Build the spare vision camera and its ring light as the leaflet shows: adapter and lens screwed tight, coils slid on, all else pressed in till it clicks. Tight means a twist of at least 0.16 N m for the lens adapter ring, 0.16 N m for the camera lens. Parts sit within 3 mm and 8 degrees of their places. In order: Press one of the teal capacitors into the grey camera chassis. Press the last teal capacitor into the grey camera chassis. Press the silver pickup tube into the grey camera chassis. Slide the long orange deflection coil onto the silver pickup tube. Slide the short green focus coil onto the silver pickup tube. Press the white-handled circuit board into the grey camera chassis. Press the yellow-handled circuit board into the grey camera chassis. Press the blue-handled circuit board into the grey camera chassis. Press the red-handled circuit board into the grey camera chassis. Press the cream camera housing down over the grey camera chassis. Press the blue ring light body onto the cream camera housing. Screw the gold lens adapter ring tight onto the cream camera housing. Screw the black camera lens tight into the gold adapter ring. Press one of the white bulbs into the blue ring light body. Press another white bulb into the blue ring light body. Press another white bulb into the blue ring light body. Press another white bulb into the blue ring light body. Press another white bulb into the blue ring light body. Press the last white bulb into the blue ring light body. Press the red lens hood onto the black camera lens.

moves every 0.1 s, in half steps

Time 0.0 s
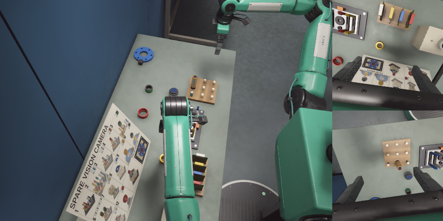C556 R567703478501600500485500401110e660650475 L514710355500600499485499401110e522667263

R502498498 L502498498
hold
L502500498
Re496494502 Le498498502
Re496490504 Le498494500
Re496488506 Le496490500
R504500496e496486506 Le496490500
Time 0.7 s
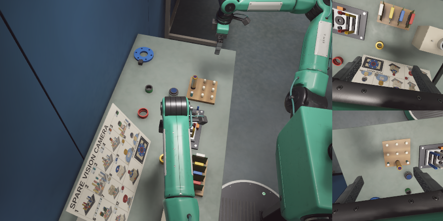C556 R567703478501600500485500401110e660648476 L514710355500600499485499401110e522666263

Re496482506 Le496488500
R502500498e495482506 Le496488500
Re495478506 Le496486500
Re495476506 L502500496e496484500
Re495474508 Le496482500
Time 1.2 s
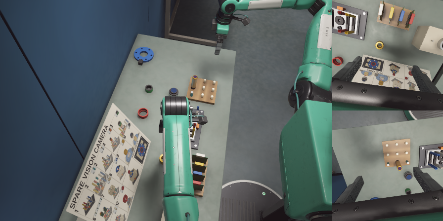C556 R567704478501600500485500401110e660642477 L514710355500600499485499401110e521661262

Re493472509 L502500498e496482502
Re493472509 Le496480502
Re491472509 Le496482502
Re491472509 Le496480502
Re491470509 Le496480502
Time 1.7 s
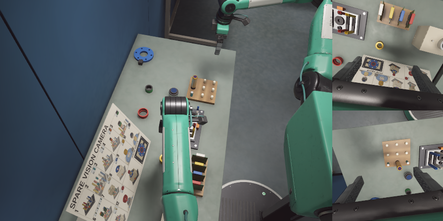C556 R567704478501600500485500401110e659634478 L514710355500600499485499401110e520656262

Re491470509 Le498480502
Re489472509 Le498480502
R502498498e489474509 Le498480504
Re489476509 Le498482504
R502496498e491480507 L500498496e498484504
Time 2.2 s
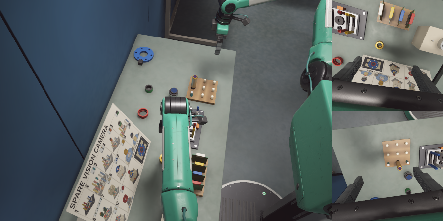C556 R567704478501600500485500401110e658625480 L514710355500600499485499401110e519650262

Re491484507 Le498486504
Re491486507 Le498486504
Re491486507 L502496498e498486506
Re493492507 Le500490506
R502496498e495496506 Le500492504
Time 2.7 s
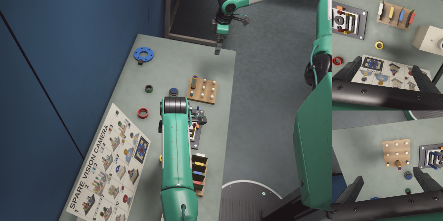C556 R567704478501600500485500401110e656620481 L514710355500600499485499401110e519646262

Re494498504
hold
hold
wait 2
R504496496
B500499501
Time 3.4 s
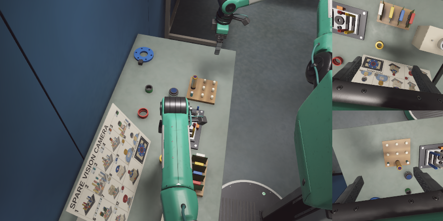C556 R567704478501600500485500401110e656619481 L514710355500600499485499401110e519646262

R506496496 B499498502
R506496496500502500500 L500498496 B499497503
R507498493 L502496496500502500500 B499496503
R507498493500502500500 L500496496 B499495504
R509498493 L500498496500502500500 B498494505
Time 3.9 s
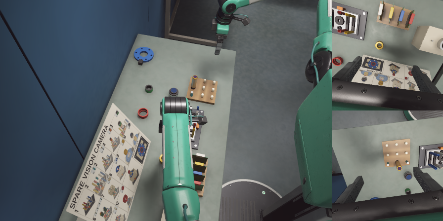C556 R567703478501600500485500401110e655618483 L514710355500600499485499401110e520646262

R511496491500502500500 L500498494500502502500 B498493507
R511496489500504502500 L500498494500504502500 B498492508
R511496487 L498498494500504500500 B498491508
R513498487500504500500 L498498494500504500500 B498490508
R515498489 L498498496500504500500 B497489509
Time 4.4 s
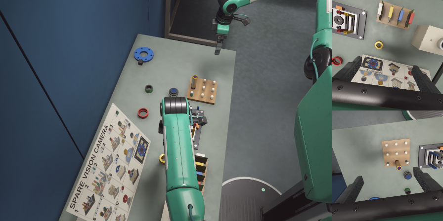C556 R567703478500600500485500401110e654615486 L514710355500600499485499401110e524646262

R515498487500504500500 L498498496500504500500 B497488511
R517496485500504500500 L498498494500504500500 B497487512
R517496485500506500500 L497498492500504500500 B497487512
R517498485502506500500 L495498492500504500500 B497486512
R519498482502504500500 L495498492500506500500 B496485513
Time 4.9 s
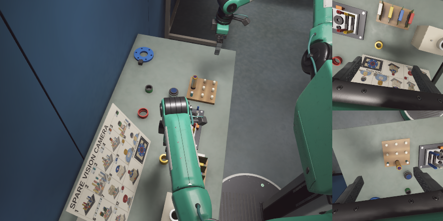C556 R567703478500600501484501401110e652611491 L514710355500600499486499401110e529646263

R519498482500504500500 L495498492500506500500 B496485513
R519498484500506500500 L498498494500506500500 B496485514
R521496482500506500500 L497498492 B496484514
R518496480500506500500 L495498492500504502500 B496484514
R520498480500506500500 L495498492500506502500 B496483515
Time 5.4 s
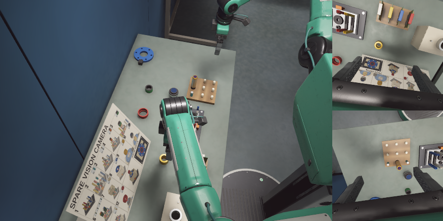C556 R567703477500600501485501401110e649608497 L514710355500600499486499401110e536646264

R523498482500506500500 L495498492500508500500 B496483515
R521498482500506500500 L495498492500506500500 B496483515
R521498482500506500500 L495498492502506500500 B496483515
R520498480500506500500 L495498490502506500500 B496483515
R521498482500506500500 L495498492500506500500 B496483515
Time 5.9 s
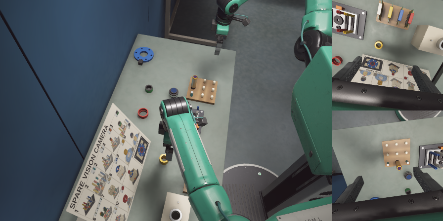C556 R567703477500600501485501401110e645604504 L514710354500600499485500401110e543646266

R520496480500506500500 L495498492500506500500 B496483515
R521498482500506500500 L496498494500506500500 B496484515
R521498482 L495498492500506500500 B496484514
R521498482500504500500 L495498492 B496484514
R521498482498506500500 L495498492500504502500 B496484514
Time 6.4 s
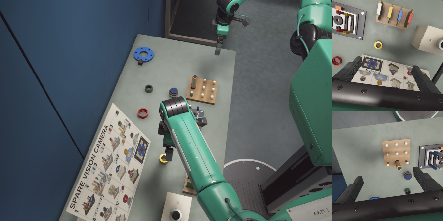C556 R567703477500600501485501401110e640602511 L514710354500600499486499401110e549646268

R519498482498506500500 L498498494500506502500 B496484514
R519498484500506500500 L498498494500506500500 B496485513
R519498484 L498498494500506500500 B497486513
R517496485500504500500 L498498494 B497487512
R515496485500504500500 L497498492500504500500 B497487511
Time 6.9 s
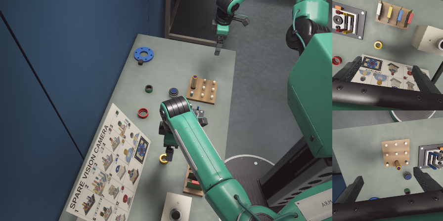C556 R567703477500600500485500401110e636600517 L514710354500600499486499401110e555646270

R515498487500506500500 L497498492500504500500 B497488511
R515498489 L498498494500504500500 B497489510
R515498487500504500500 L498498496500504500500 B497490509
R513498487 L500498496 B498490508
R511498491500502500500 L500498496500502500500 B498491508
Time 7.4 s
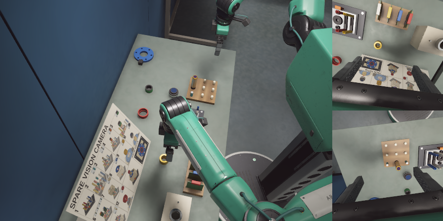C556 R567703477500600500485500401110e632599521 L514710354500600499486499401110e559646273

R511498491500502500500 L498498496500504500500 B498492507
R511498491500504500500 L500498496 B498493506
R509496493 L502498496 B499494505
R508498495 L502498496 B499496504
R506498496 L502498496500502502500 B499497503
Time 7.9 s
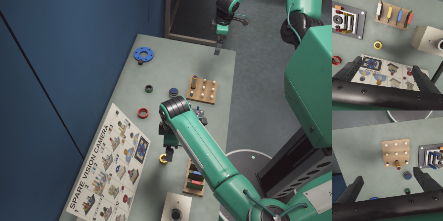C556 R567703477501600500485500401110e629598524 L514710354500600499486499401110e562646274

R505498494 B499498502
B499498502
hold
hold
hold
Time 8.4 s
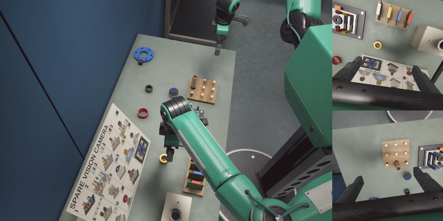C556 R567703477501600500486500401110e629598524 L514710354500600499486499401110e563646274

hold
R489504485500488500460
R476514472500474500460
R463544463500464500460
R457572459500460502460
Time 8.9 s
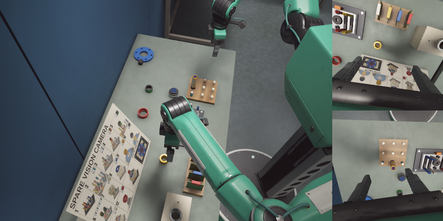C556 R562708472501600500502500400069e619607528 L515709354500600499486499401110e563646274

R456590457500460502460
R461592459500462502480
R465592461500464502500
R467594463500466502500
R467596467500470502500
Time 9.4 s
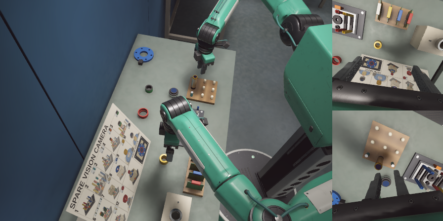C556 R551730463500600500533500406028e603652534 L514710354500600499486499401110e563646274

R469598468500472502500
R476594474500476502500
R482584479500482502500
R489562487502488502500
R497540492
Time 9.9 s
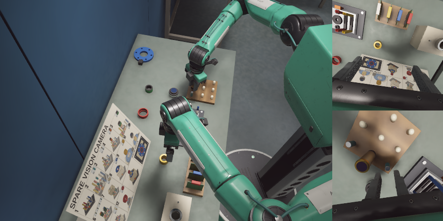C556 R544757456500600500554500416028e600682527 L514710354500600499486499401110e563646274

R502518498
hold
hold
hold
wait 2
R504496498
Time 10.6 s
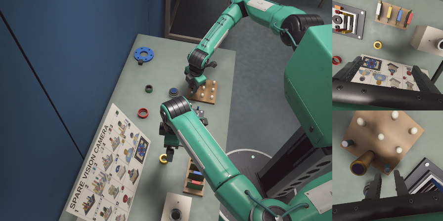C556 R544759456500600500554500416028e600683527 L514710354500600499486499401110e563646274

hold
R502496498
hold
hold
R504520500
R504542502
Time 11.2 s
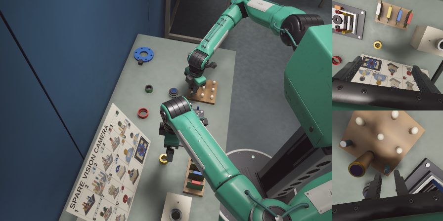C556 R544762456500600500554500416028e600684526 L514710354500600499486499401110e563646274

R504548502
R502536500500500500500
R502520498
hold
R502498500
R502498500500500500472
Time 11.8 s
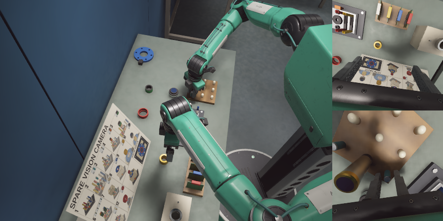C556 R544769456500600500554500416028e601688525 L514710354500600499486499401110e563646274

hold
hold
hold
R502494498
R504474496
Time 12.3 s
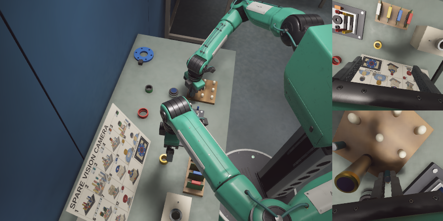C556 R544769456500600500554500416013e601688525 L514710354500600499486499401110e563646274

R503448492
R504426474500496500500
R504416452500492500500
R503418434500488500500
R502428422500488500500
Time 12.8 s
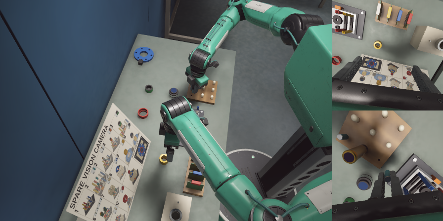C556 R545751447500600500558500419013e596688523 L514709354500600499486499401110e563646274

R503440413500486500500
R502450406500484500500
R504464399500484500500
R504482395500484500500e425548418
R502516404500484500500e434532427
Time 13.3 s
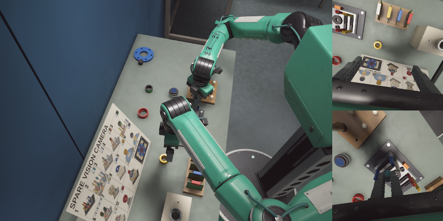C556 R545740422500600500569500427013e580703505 L514710354500600499486499401110e563646274

R501544414500486500500e454534433
R503564442
R503570468498496500500
R503558490
R504538498
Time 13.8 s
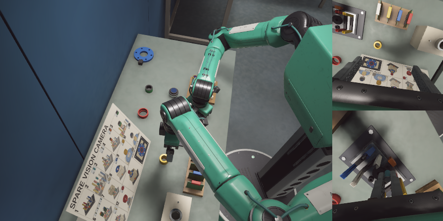C556 R545755408501600500574500433013e576711495 L514710354500600499486499401110e563646274

R502518498
R502506498
hold
hold
R502502500
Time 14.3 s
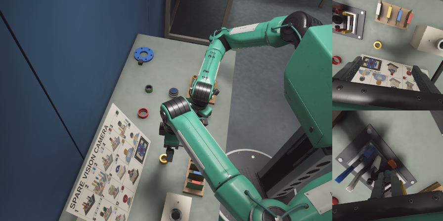C556 R545758408500600500574500433013e577711495 L514710354500600499486499401110e563646274

R500508500
R500514498500500502500
R502516498
R502518500
R502518498
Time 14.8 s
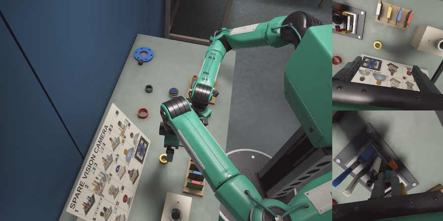C556 R544761408499600500574500433013e578712495 L514709354500600499486499401110e563646274

R502520498
R502520498
hold
hold
R502504500
R502496500
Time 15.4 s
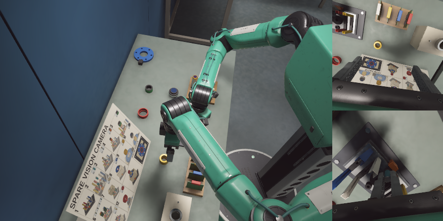C556 R544762408499600500574500433013e578713495 L514710354500600499486499401110e563646274

R502494500
hold
hold
hold
R502494498502500500510
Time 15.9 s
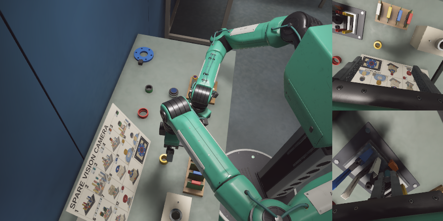C556 R544762408500600499574500433013e578713495 L514709354500600499486499401110e563646274

R502494498502500500509
hold
hold
R504496500
R504474500
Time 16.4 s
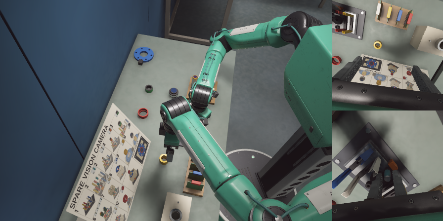C556 R545761408500600500574500433022e578712494 L514710354500600499486499401110e563646274

R502448504
R504430524
R506424548500500500506
R510434571
R511450587
